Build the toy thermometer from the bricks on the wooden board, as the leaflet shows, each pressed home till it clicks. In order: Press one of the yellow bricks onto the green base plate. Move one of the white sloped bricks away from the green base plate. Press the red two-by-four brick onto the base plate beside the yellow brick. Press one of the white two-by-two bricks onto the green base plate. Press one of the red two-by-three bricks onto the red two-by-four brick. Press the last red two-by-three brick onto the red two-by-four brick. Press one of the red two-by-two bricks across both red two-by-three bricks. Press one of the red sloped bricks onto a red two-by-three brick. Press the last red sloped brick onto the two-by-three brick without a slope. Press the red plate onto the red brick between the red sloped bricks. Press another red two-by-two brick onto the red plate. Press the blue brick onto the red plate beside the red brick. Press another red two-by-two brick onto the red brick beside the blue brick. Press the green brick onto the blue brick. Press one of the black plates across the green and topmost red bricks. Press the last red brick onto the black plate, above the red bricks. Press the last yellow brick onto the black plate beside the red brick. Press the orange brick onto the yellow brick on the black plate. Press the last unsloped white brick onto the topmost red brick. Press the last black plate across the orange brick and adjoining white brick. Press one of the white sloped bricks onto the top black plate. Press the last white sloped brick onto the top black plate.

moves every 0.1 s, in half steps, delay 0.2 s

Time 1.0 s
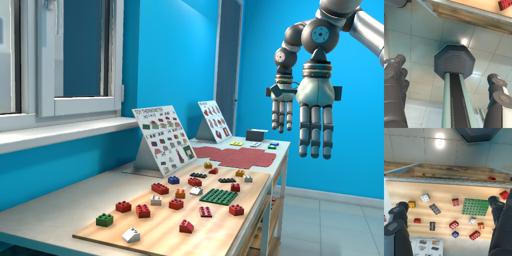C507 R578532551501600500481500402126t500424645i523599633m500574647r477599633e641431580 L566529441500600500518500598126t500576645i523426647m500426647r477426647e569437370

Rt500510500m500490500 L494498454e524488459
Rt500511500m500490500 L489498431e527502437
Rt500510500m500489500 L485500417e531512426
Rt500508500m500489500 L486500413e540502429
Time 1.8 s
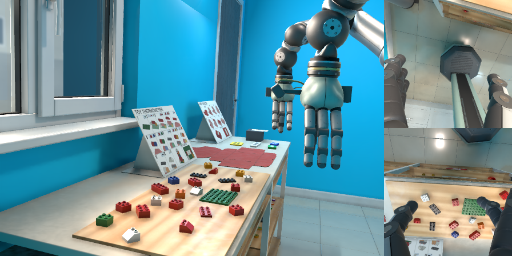C507 R578532551501600500481500402095t500441646i523598633m500554647r477598633e641431580 L562529418500600501518499598126t500576645i523426647m500426647r477426647e581436349

Rt500508500m500489490 L487500430e533524452
Rt500509500m500489487 L491500451
Rt500510497m500493492 L496498473
Rt500510493m500496493 L499498491
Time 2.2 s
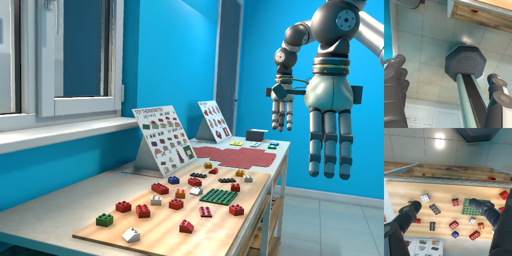C507 R578532551501600500481500402074t500447645i523598633m500539641r477598633e641431580 L559529401500600501518499598126t500576645i523426647m500426647r477426647e590442335

Rt500509491m500497497
Rt500509488
Rt500509489
Rt500509497i500503497m500491497r500503497
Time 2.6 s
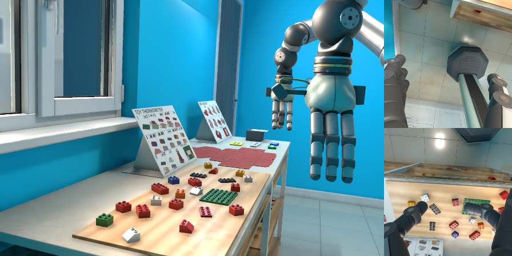C507 R578532551501600500481500402054t500459640i523598633m500531631r477598633e641431580 L558529397500600500518500598126t500576645i523426647m500426647r477426647e591443333

Rt500497502i500504496m500499500r500504496 L504498499
R505498497t500498499m500501500 L504496499
Rt500501498m500502501
Rt500502496m500503500 L503498499
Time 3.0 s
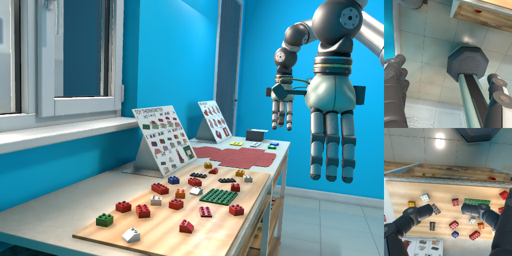C507 R578532551501600500481500402040t500468632i523597634m500526629r477597634e641431580 L558529397500600500518500598126t500576645i523426647m500426647r477426647e591443333

Rt500502498
R500498500
B501500501
B508499505
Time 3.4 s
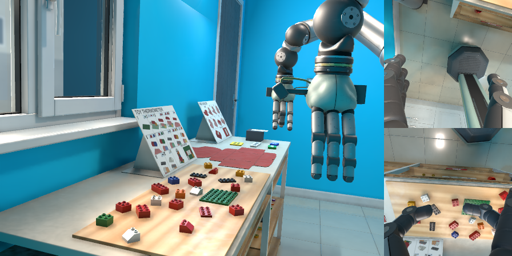C507 R578532550501600500481500402044t500468629i523598634m500530630r477598634e641431580 L558529397500600500518500598126t500576645i523426647m500426647r477426647e591443333

B521497513
B533495520
B542494525
B547494529
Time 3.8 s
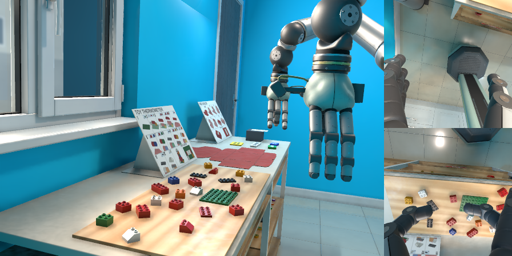C507 R571531550500600500484500401044t500468629i523598634m500530630r477598634e634431581 L555528396499600500515500599126t500576645i523426647m500426647r477426647e589443333

L500500500 B546494528
R505496497 B539495524
B531496519
B518498511
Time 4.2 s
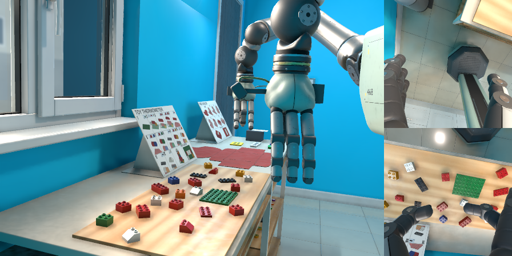C507 R541532548501600500492500400044t500468629i523598634m500530630r477598634e605431584 L538529393500600500507500600126t500576645i523426647m500426647r477426647e581443333

hold
hold
hold
hold
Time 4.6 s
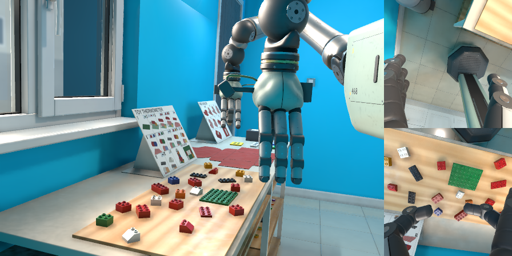C507 R533532546501600500495500400044t500468629i523598634m500530630r477598634e592431584 L535529391500600500504500600126t500576645i523426647m500426647r477426647e577443332

R496502501
hold
hold
hold
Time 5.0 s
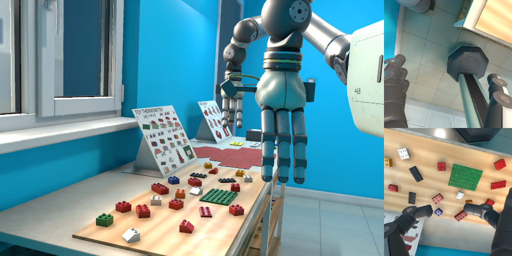C507 R534532546501600500495500400044t500468629i523598634m500530630r477598634e592431584 L535529391500600500504500600126t500576645i523426647m500426647r477426647e577443332

hold
hold
hold
R498504506498506499500
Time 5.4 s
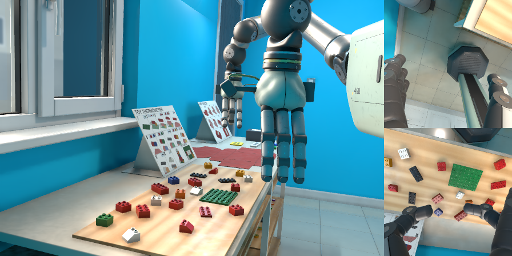C507 R534531546501600500495500400044t500468629i523598634m500530630r477598634e592431584 L535529391500600500504500600126t500576645i523426647m500426647r477426647e577443332

R497510516496514499500e498502499
R497520528497524497500e498500499
R494526542495534496500e499502502
R493534559493542496500e501506504
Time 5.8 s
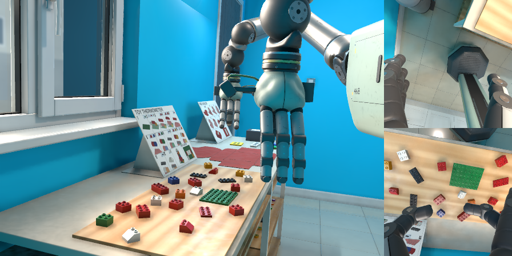C507 R533533548502600498487498401044t500468629i523598634m500530630r477598634e592431584 L535529391500600500504500600126t500576645i523426647m500426647r477426647e577443332

R493540578495550496500e503506505
R496544594497556497500e504504506
R502544608497558497500e506504506
R513542620499560497500e508506507
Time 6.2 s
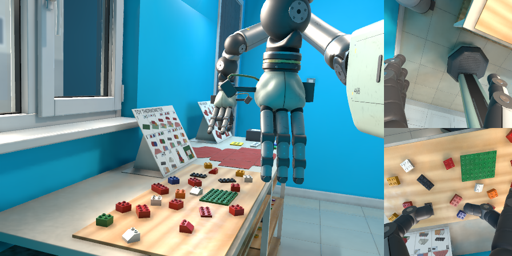C507 R531542562504600493454496411044t500468629i523598634m500530630r477598634e593432585 L535529391500600500504500600126t500576645i523426647m500426647r477426647e577443332

R521540629503562499500e508506507
R529534634506558500500e508506507
R538526635508554501500e508504507
R543520624508550501500e509504505
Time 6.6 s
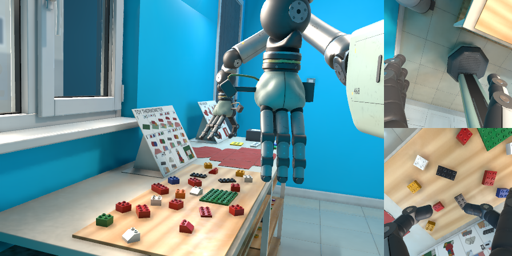C507 R534551589503600491420497441044t500468629i523598634m500530630r477598634e595434587 L535529391500600500504500600126t500576645i523426647m500426647r477426647e577443332

R544512609508542501500e507504504
R543506594510534501500e507502504
R536502571508524501500e505502504
R527500547506516502500e502502501
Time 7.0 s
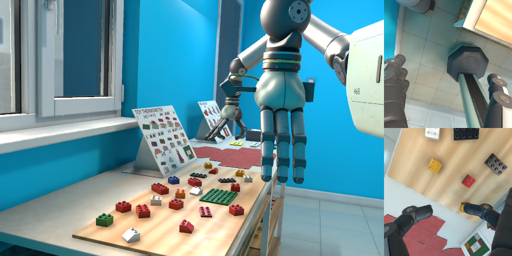C507 R543556616501600496404500472044t500468629i523598634m500530630r477598634e597435589 L535529391500600500504500600126t500576645i523426647m500426647r477426647e577443332

R515498524504508501500
hold
hold
hold
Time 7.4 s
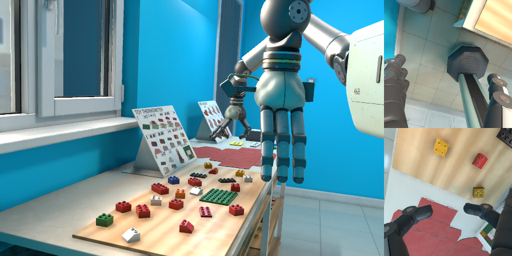C507 R547556625500600500402500482044t500468629i523598634m500530630r477598634e599435589 L535529391500600500504500600126t500576645i523426647m500426647r477426647e577443332

hold
hold
R491494503
R476492509
R455508515
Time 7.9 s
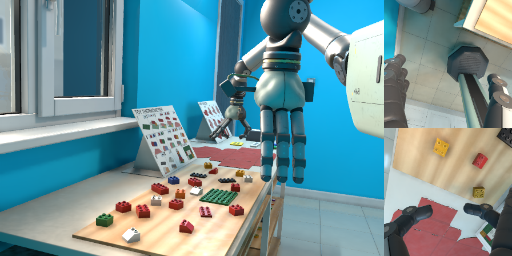C507 R547556625500600500402500482044t500468629i523598634m500530630r477598634e599435589 L535529391500600500504500600126t500576645i523426647m500426647r477426647e577443332

R439530520
R432548522
R432554522
R439556520
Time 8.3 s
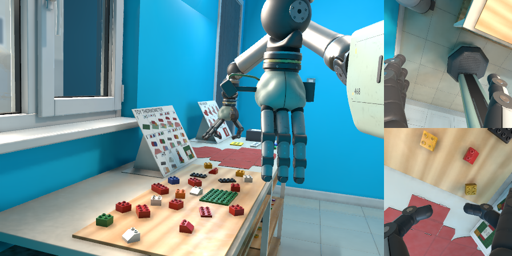C507 R537559628500600500402500482044t500468629i523598634m500530630r477598634e590441589 L535529391500600500504500600126t500576645i523426647m500426647r477426647e577443332

R446556516
R465548511
R482534504
R494516500
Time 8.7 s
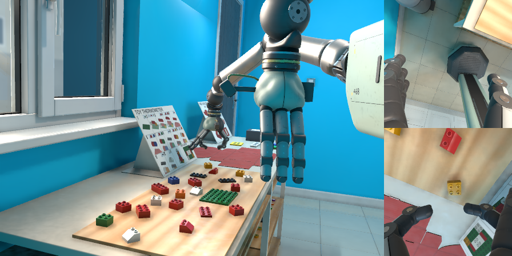C507 R524572633501600499402501483044t500468629i523598634m500530630r477598634e576457587 L535529391500600500504500600126t500576645i523426647m500426647r477426647e577443332

R498502499
hold
hold
hold
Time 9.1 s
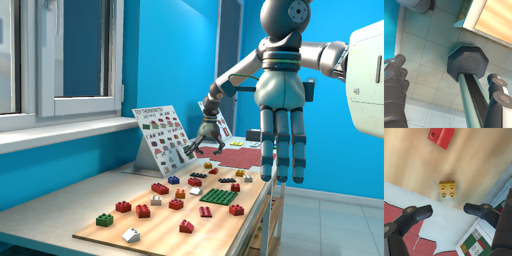C507 R521577634500600500402500483044t500468629i523598634m500530630r477598634e573462587 L535529391500600500504500600126t500576645i523426647m500426647r477426647e577443332

hold
hold
R501496498
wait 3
R503480497
R503462497
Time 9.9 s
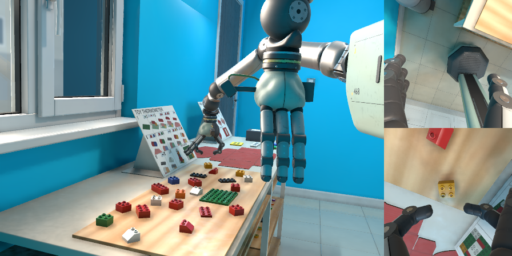C507 R521577634500600500402500483044t500468629i523598634m500530630r477598634e573462587 L535529391500600500504500600126t500576645i523426647m500426647r477426647e577443332

R503456499
R503460499
R503474499
hold
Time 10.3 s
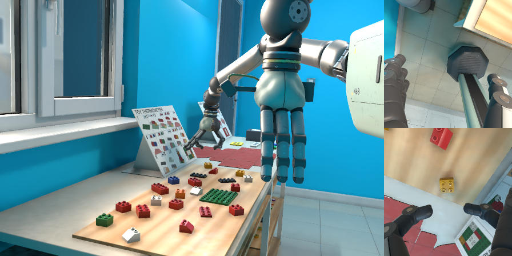C507 R521570634500600500402500483044t500468629i523598634m500530630r477598634e574458587 L535529391500600500504500600126t500576645i523426647m500426647r477426647e577443332

hold
hold
L503500499
R503508499e490510492 L503510499e497508503
R503524499e490526492 L503526499e497526503
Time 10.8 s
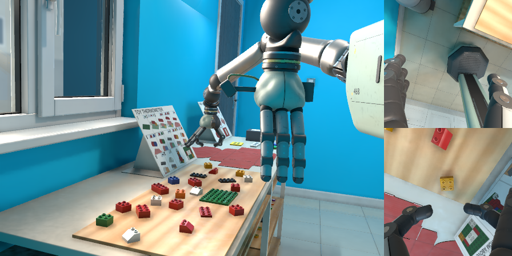C507 R521568634500600500402500482044t500468629i523598634m500530630r477598634e575456587 L535529391500600500504500600126t500576645i523426647m500426647r477426647e577443332

R503538497e494544498 L501540498e497540501
R501542496e496548499 L501544498e497544501
R501536498e496544499 L503538499e497540501
R503524499e496534499 L503526499e497530501
